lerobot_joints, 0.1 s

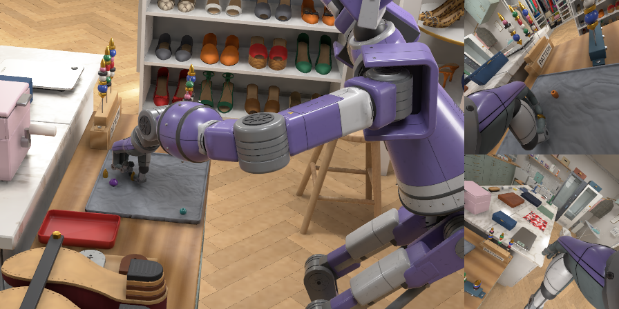R joints 150 58 -68 88 -96 103 -152, 517 -324 420, 0 0 -100, 100 0 0, 96, tips 15 -12 123, 21 106 124, 4 106 125, -13 107 122. L joints 113 44 -97 90 81 -38 4, 599 116 5, 2 -2 -100, -71 71 -3, 2, tips 17 -34 106, 19 -57 108, 7 -44 74, -10 -40 66. Torso joints 347. Base. Camera 343 1640 879, 2 -89 -46, -99 -7 9
{"right_j1.pos": 149.5, "right_j2.pos": 58.2, "right_j3.pos": -68.2, "right_j4.pos": 87.6, "right_j5.pos": -95.8, "right_j6.pos": 103.4, "right_j7.pos": -152.3, "right_grip.pos": 100, "right_thumb_x.pos": 15.0, "right_thumb_y.pos": -12.0, "right_thumb_z.pos": 123.1, "right_index_x.pos": 21.1, "right_index_y.pos": 105.6, "right_index_z.pos": 124.2, "right_middle_x.pos": 3.9, "right_middle_y.pos": 106.3, "right_middle_z.pos": 125.3, "right_ring_x.pos": -12.5, "right_ring_y.pos": 106.7, "right_ring_z.pos": 121.6, "left_j1.pos": 112.7, "left_j2.pos": 44.1, "left_j3.pos": -97.0, "left_j4.pos": 90.1, "left_j5.pos": 80.6, "left_j6.pos": -38.1, "left_j7.pos": 3.7, "left_grip.pos": 2, "left_thumb_x.pos": 17.4, "left_thumb_y.pos": -33.7, "left_thumb_z.pos": 106.2, "left_index_x.pos": 18.8, "left_index_y.pos": -57.2, "left_index_z.pos": 107.9, "left_middle_x.pos": 6.6, "left_middle_y.pos": -43.7, "left_middle_z.pos": 73.7, "left_ring_x.pos": -9.9, "left_ring_y.pos": -40.3, "left_ring_z.pos": 66.0, "t1.pos": 347.2, "forward.pos": 0.0, "left.pos": 0.0, "turn_left.pos": 0.0}

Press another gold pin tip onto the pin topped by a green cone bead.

{"right_j1.pos": 149.5, "right_j2.pos": 58.2, "right_j3.pos": -68.2, "right_j4.pos": 87.6, "right_j5.pos": -95.8, "right_j6.pos": 103.4, "right_j7.pos": -152.3, "right_grip.pos": 100, "right_thumb_x.pos": 14.9, "right_thumb_y.pos": -12.0, "right_thumb_z.pos": 123.1, "right_index_x.pos": 21.1, "right_index_y.pos": 105.6, "right_index_z.pos": 124.3, "right_middle_x.pos": 3.9, "right_middle_y.pos": 106.3, "right_middle_z.pos": 125.3, "right_ring_x.pos": -12.6, "right_ring_y.pos": 106.7, "right_ring_z.pos": 121.6, "left_j1.pos": 112.7, "left_j2.pos": 44.1, "left_j3.pos": -97.0, "left_j4.pos": 90.1, "left_j5.pos": 80.5, "left_j6.pos": -38.0, "left_j7.pos": 3.7, "left_grip.pos": 0, "left_thumb_x.pos": 18.9, "left_thumb_y.pos": -45.6, "left_thumb_z.pos": 99.7, "left_index_x.pos": 20.8, "left_index_y.pos": -47.1, "left_index_z.pos": 101.4, "left_middle_x.pos": 6.6, "left_middle_y.pos": -43.7, "left_middle_z.pos": 71.3, "left_ring_x.pos": -9.9, "left_ring_y.pos": -40.3, "left_ring_z.pos": 63.5, "t1.pos": 347.2, "forward.pos": 0.0, "left.pos": 0.2, "turn_left.pos": 0.0}
